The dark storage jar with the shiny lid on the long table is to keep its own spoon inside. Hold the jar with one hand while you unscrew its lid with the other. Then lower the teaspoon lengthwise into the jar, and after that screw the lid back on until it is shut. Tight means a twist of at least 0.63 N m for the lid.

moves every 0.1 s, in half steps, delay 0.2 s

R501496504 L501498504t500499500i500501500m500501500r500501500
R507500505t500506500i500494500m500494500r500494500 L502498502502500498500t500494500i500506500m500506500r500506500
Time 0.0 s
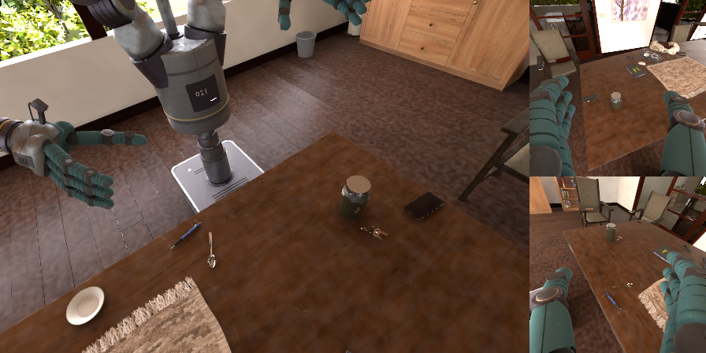C548 R393612371591541499506484401202t500381732i537616735m500616735r463616735e317482432 L536561461528540413405500469202t500620732i537383734m500383734r463383734e471443599

R519504507t500511500i500489500m500489500r500489500 L502498502505498495500t500488500i500512500m500512500r500512500
R541514510500502498500t500511500i500489500m500489500r500489500 L502500498512496489500t500489500i500512500m500512500r500512500
R565526513500504498500t500509499i500489499m500489499r500489499 L503502494518496486500t500490500i500511500m500511500r500511500
R579534515503506496500t500507500i500496500m500496500r500496500 L505504493520494485500t500493500i500511500m500511500r500511500
R585534514t500506500i500496500m500496500r500496500 L505504493520494485500t500494500i500511500m500511500r500511500
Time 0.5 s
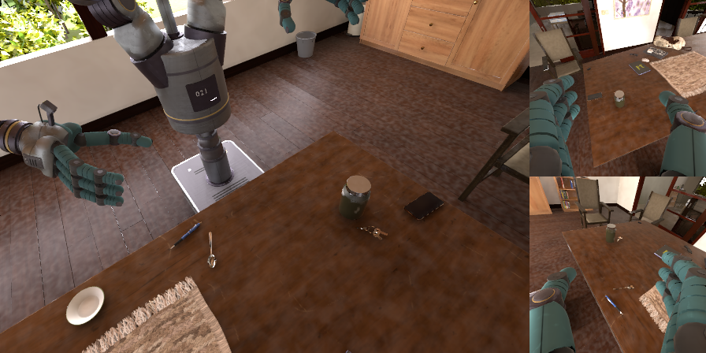C548 R399614372592540499505485401185t500392732i537605735m500605735r463605735e317483431 L537562461532544416406507468184t500608732i537396735m500396735r463396735e471442600

R583536515502506498500t500499501i500498500m500498500r500498500 L503506494518496486500t500494500i500504500m500504500r500504500
R585534515500506498500t500497500i500498500m500498500r500498500 L503506494518496488500t500493500i500504500m500504500r500504500
R584534517500506498500t500502499 L505508495515496490500t500502500i500501500m500501500r500501500
R584534517502506498500t500510501i500496501m500496501r500496501 L505510493515496492500t500502499i500501500m500501500r500501500
R583536515502506498500t500503499i500499500m500499500r500499500 L503514490515498494500t500497499i500501500m500501500r500501500
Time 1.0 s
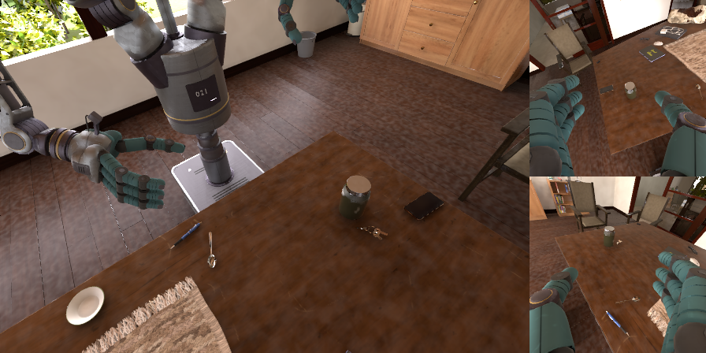C548 R420624375593537496501486401176t500395733i537599735m500599735r463599735e322490424 L538564458541553426409524466163t500598733i537407735m500407735r463407735e470442598

R585536515502504498500t500506501i500496500m500496500r500496500 L503514490517498494500t500496500
R585534515502504498500t500498499i500502499m500502499r500502499 L506516487517496494500t500497500
R585532515501506496500 L504520484519496494500t500496500i500502500m500502500r500502500
R585536515500506498500t500497499 L505526480521498495500t500499500i500501500m500501500r500500499
R589538516503506496500i500501500m500501500r500501500 L505534475525500497500t500496500i500502500m500502500r500502500
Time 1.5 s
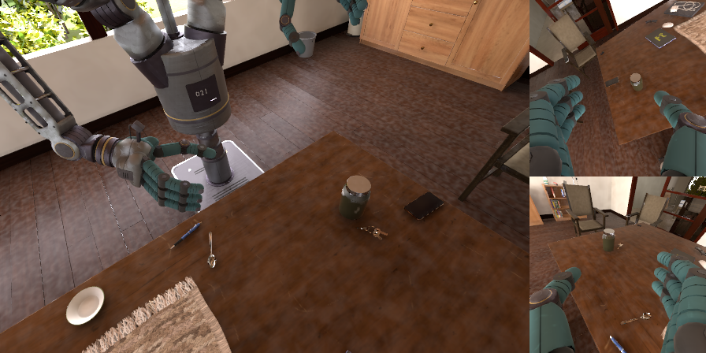C548 R442634378594534494497489401168t500401733i537597735m500597735r463597735e329500415 L539569454546561435411533468161t500597732i537408735m500408735r463408735e474443593

R593540517503506496500 L507544467526500500500t500499500i500499500m500499500r500499500e562522432
R601544518503506496500 L508558457530502504500
R606546518502506498500 L511568449531504506500i500499500m500499500
R608546519503506496500 L512576441531508510500
R608546519503508496500 L514580439528510514500
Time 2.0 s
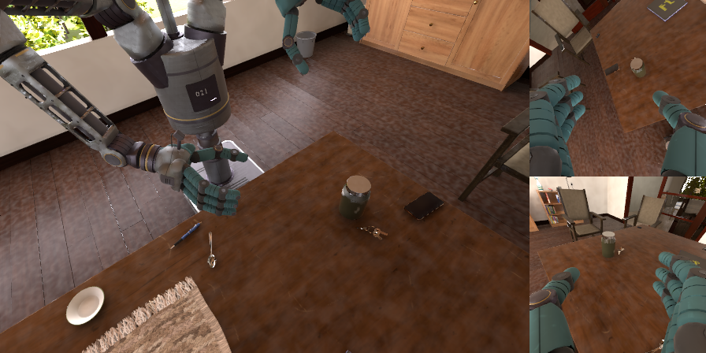C548 R467646381595531491493491401172t500399732i537599734m500599734r463599734e338516407 L541581445546574451411540477158t500594732i537408735m500408735r463408735e487447578

R607548516503508496500 L514582439526512518500e589574407
R610546521503508496500 L514582439524516517500e594588416
R610546519503508496500 L518582440522520519500
R608546519503508496500 L521582436518522519500
R606544518503508496500 L523582436516524518500
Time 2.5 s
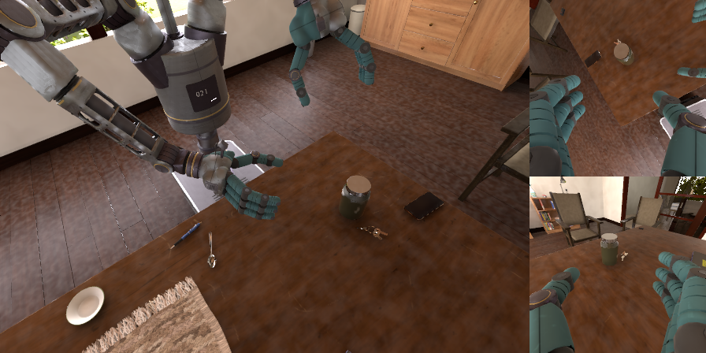C548 R495659385595527487488494401172t500399732i537599734m500599734r463599734e355536401 L544604429530590469405531497158t500594732i537408735m500408735r463408735e508463553

R603546518503508496500 L522582438514526516500
R601544518503508496500 L524578439514528514500
R599542517503508496500 L526574439513530512500
R591538516503508496500 L526570439513532510500
R579534513 L530568442514534504500
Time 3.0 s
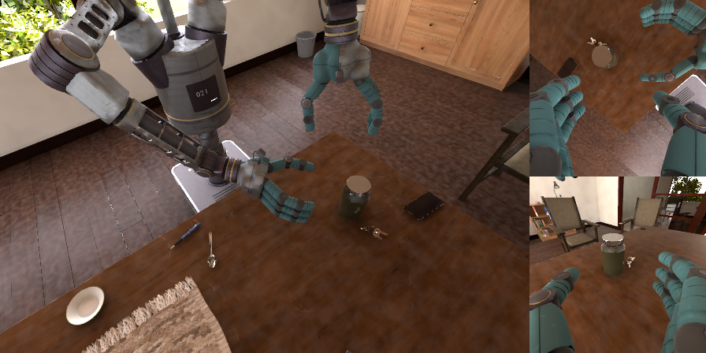C548 R522671389596523483483498401172t500399732i537599734m500599734r463599734e375556401 L549626413507598481404512524158t500594732i537408735m500408735r463408735e527493534

R563526511500506498500 L528564441514534500500
R548516506 L528558445515534496500
R527510506502504500500 L524546455513530494500
R512500502 L518530468509522491500
R499498504500502500500 L513514482503512490500
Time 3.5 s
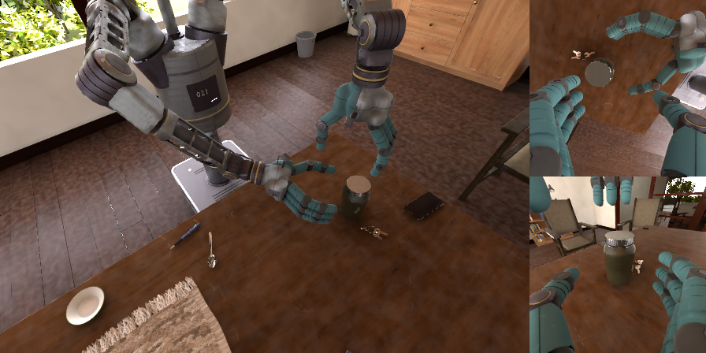C548 R540679392596520480479500402172t500399732i537599734m500599734r463599734e391570405 L556643399496600496416498554158t500594732i537408735m500408735r463408735e529526509

hold
R498496502
L500492502499500496500
L500496502
hold
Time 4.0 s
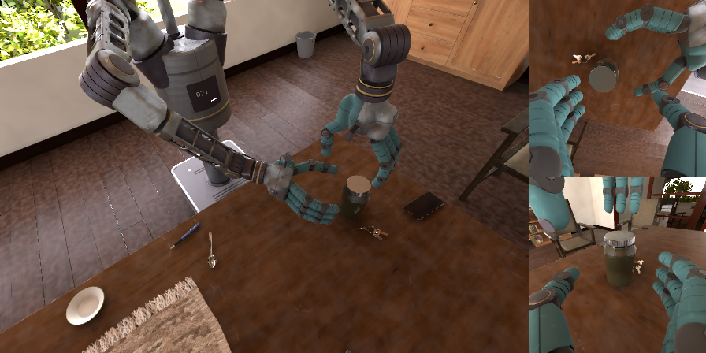C548 R541679392596520479478500402172t500399732i537599734m500599734r463599734e392571406 L558647395499600500420499560158t500594732i537408735m500408735r463408735e523535499

R498496502
R498496502
hold
R498494502 L497492504
R497492504 L496490503
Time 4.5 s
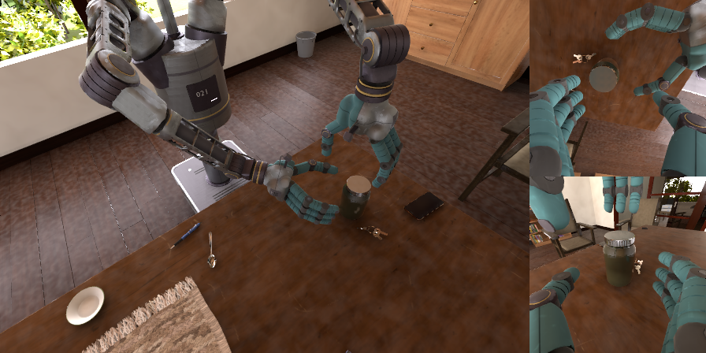C548 R541679392596521479478500402172t500399732i537599734m500599734r463599734e392571406 L559647395499600500420499560158t500594732i537408735m500408735r463408735e523535499

hold
L497494504
hold
hold
R504500499t500505500i500496500m500496500r500496500 Lt500496500i500504500m500504500r500504500
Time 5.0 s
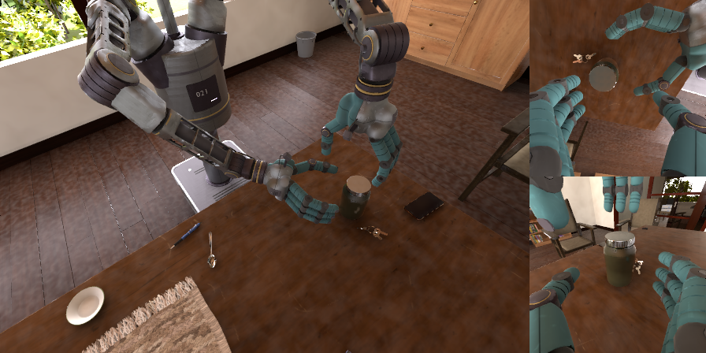C548 R541679392596521479478500402172t500399732i537599734m500599734r463599734e392570406 L558646396500600500420500560158t500594732i537408735m500408735r463408735e523534500

R515502496t500510500i500490500m500490500r500490500e507518505 Lt500490500i500509500m500509500r500510500
R529506492t500512500i500488500m500488500r500488500 Lt500488500i500512500m500512500r500512500
R540510487i500488500m500488500r500488500 Li500512500m500512500r500512500
R549510484t500506500i500487500m500487500r500487500 Lt500494500i500511500m500511500r500511500
R551514485t500504500i500487500m500487500r500487500 Lt500496500i500505500m500505500r500505500
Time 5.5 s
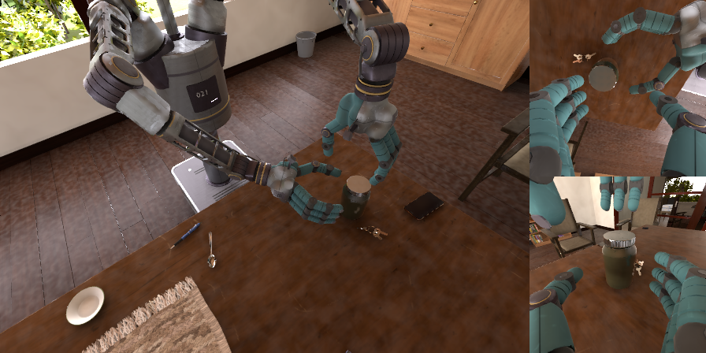C548 R545681391596520479479500402152t500408732i537589734m500589734r463589734e394573407 L558646396499600500420500560139t500585732i537418735m500418735r463418734e523534500

R551512485t500506500i500487500m500487500r500487500 Lt500495500i500504500m500504500r500504500
R546512486500502502500t500508500i500487500m500487500r500487500 Lt500501500i500501500m500501500r500501500
R534506490t500510500i500488500m500488500r500488500 Lt500497500i500505500m500505500r500506500
R521502493t500510500i500488500m500488500r500488500 Lt500499500i500502500m500502500r500502500
R508500499t500511500i500488500m500488500r500488500 Lt500498500i500501500m500501500
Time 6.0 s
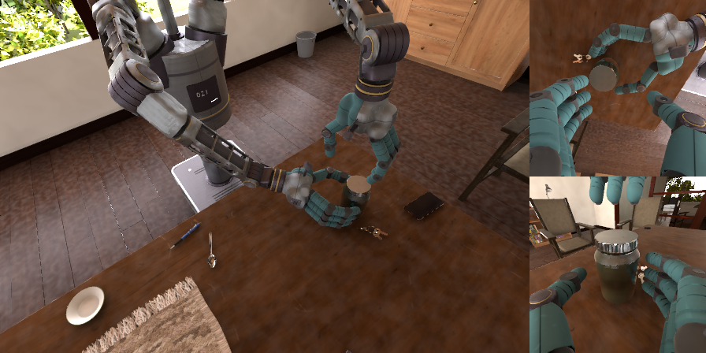C548 R558685386596520480479500402125t500416732i537569734m500569734r463569734e403580412 L558646396500600500420500560127t500581732i537426735m500426735r463426734e523534500

Rt500511500i500488500m500488500r500488500 Lt500488500i500504500m500504500r500504500
Rt500511500i500488500m500488500r500488500 Lt500497500i500499500m500499500r500499500
Rt500512500i500490500m500490500r500490500 Lt500495500i500502500m500502500r500501500
Rt500512500i500495500m500501500r500495500 Lt500501500i500498500m500498500r500497500
Rt500512500i500497500m500503500r500502500
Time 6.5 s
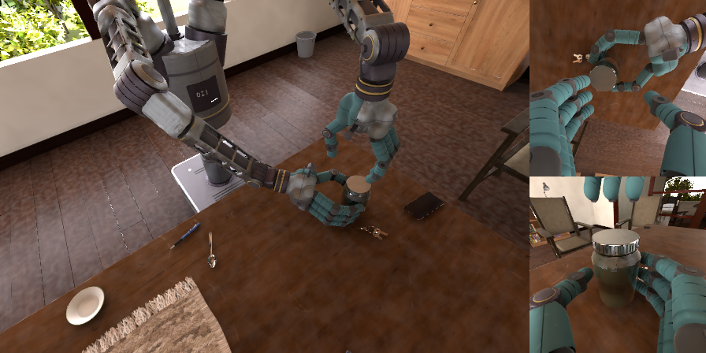C548 R560686386595521479478500402093t500431732i537552734m500553734r463552734e406581413 L558646396499600500420500560117t500574732i537429735m500429735r463430734e523534500

Rt500500499i500499500m500499500r500499500
Rt500507499i500495499m500493499r500493499
Rt500516497i500489498m500487498r500486498
R498494500t500526495i500485497m500486497r500484497 L496496499
Ri500487497m500487498
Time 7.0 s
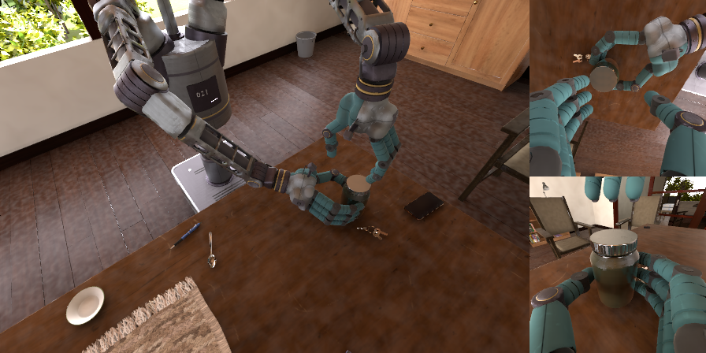C548 R560686386595521479478500402084t500438732i537548734m500550734r463549734e406581413 L558646396499600500420500560119t500575732i537428735m500428735r463427734e523534500

Rt500527495i500486497m500486498r500485497
Rr500484497
hold
R496494503
R493492507
R490490515
R484490526 L496496503
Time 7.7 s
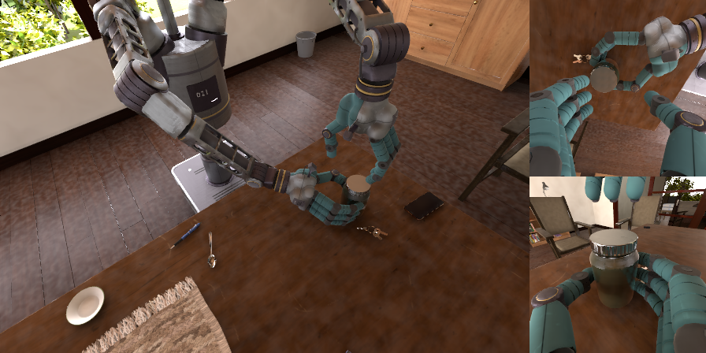C548 R560686386595521479478500402081t500439731i537546734m500549734r463548734e406581413 L558646395499600500420500560119t500575732i537428735m500428735r463427734e523534500

R479492534
R477496535
R482496528 L498496502
R487498520
R492498511
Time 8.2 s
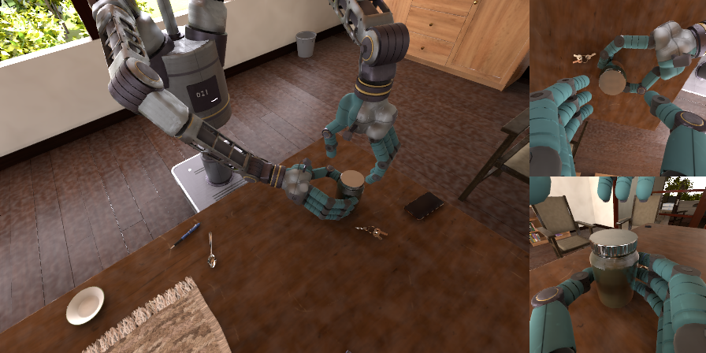C548 R556686391595521478478500402081t500439731i537546734m500549734r463548734e403579412 L558646395499600500420500560119t500575732i537428735m500428735r463427734e523534500

hold
hold
hold
hold
L498502502t500498500i500503500m500503500r500503500
L498510502t500492500i500508500m500508500r500509500
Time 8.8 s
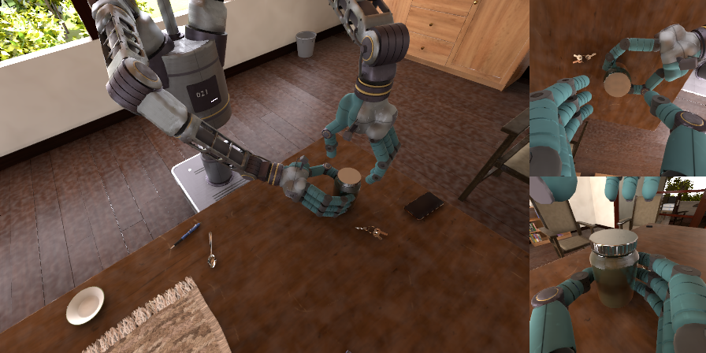C548 R555686394595521479478500402081t500439731i537546734m500549734r463548734e403579411 L558646395499600500420500560119t500575732i537428735m500428735r463427734e523534500

L498522502t500489500i500512500m500512500r500512500
L498532502t500489500i500512500m500512500r500512500
L496542501t500489500i500512500m500512500r500512500
L496544501t500489500i500512500m500512500r500512500e490532483
L496542501t500488500i500512500m500512500r500512500e490532483
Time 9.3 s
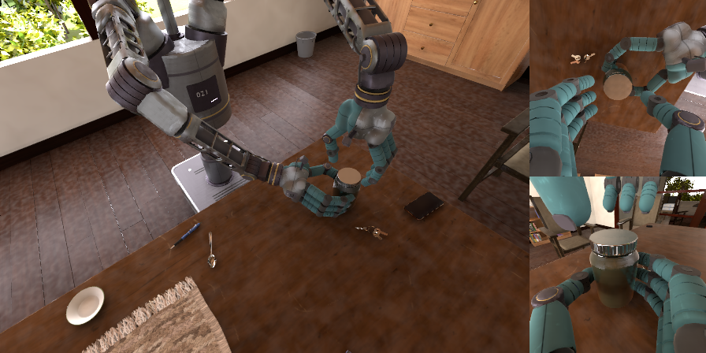C548 R554686394595521479478500402081t500439731i537546734m500549734r463548734e403579411 L558652395499600500420499560096t500564732i537440735m500440735r463440734e523537499

L496536501t500488500i500512500m500512500r500512500
L497528504t500488500i500512500m500512500r500512500
L500516502t500487500i500505500m500500499r500510500
Lt500491497i500502499m500505498r500501499
Lt500482495i500504498m500511497r500503498
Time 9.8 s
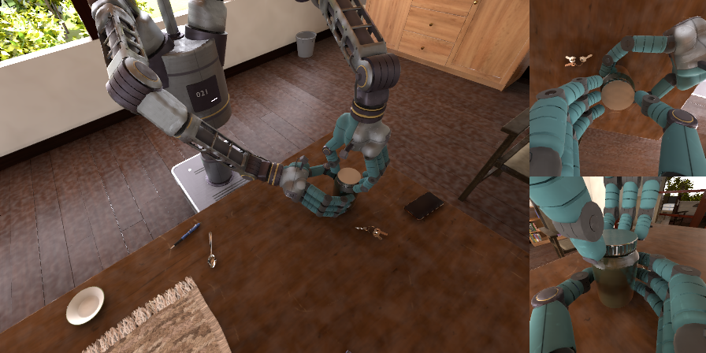C548 R554686394595521479478500402081t500439731i537546734m500549734r463548734e403579412 L558662395499600500420499560071t500551733i537458735m500452735r463458734e523543497

Lt500476492i500509497m500517497r500506497
hold
Lt500475494i500508499m500522497r500507499
Lt500476494m500523496
L502500502500496498500
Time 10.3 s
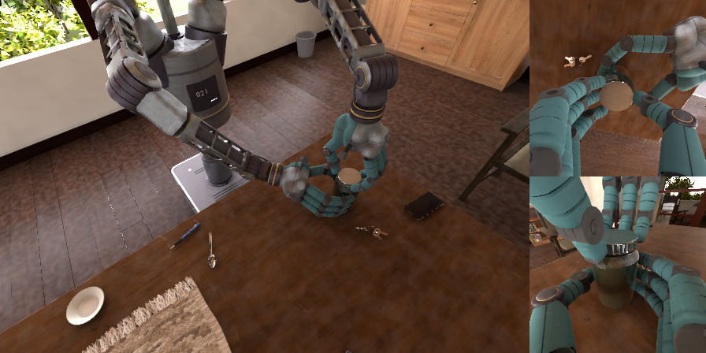C548 R554686394595521479478500402081t500439731i537546734m500549734r463548734e403579412 L558663395499600500420499560070t500547731i537462733m500449734r463464732e523543497

L500502502500482500500
L500502502500464500500
L500500502500446500500
L502500502502428500500
L500500498500410500500e479504475
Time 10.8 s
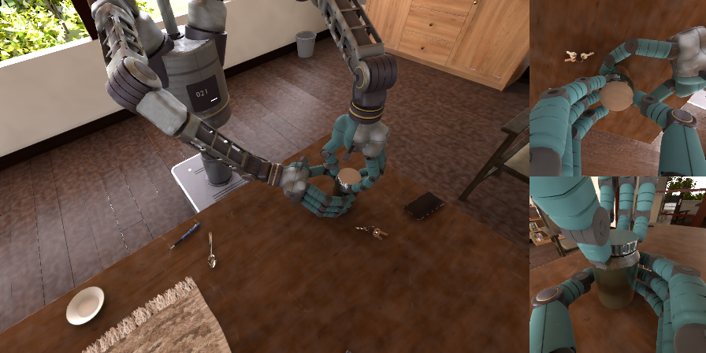C548 R555686394596522480480500402081t500441731i537547735m500550735r463549735e403578411 L557663395500600500412500548070t500547731i537463733m500449735r463466732e523543497

Rt500523497i500483496m500484497r500482496 L501500496500398498500
L503500496500392498500
L504500499500390498500
L504500499500390498500i500509497
L504500499502392498500
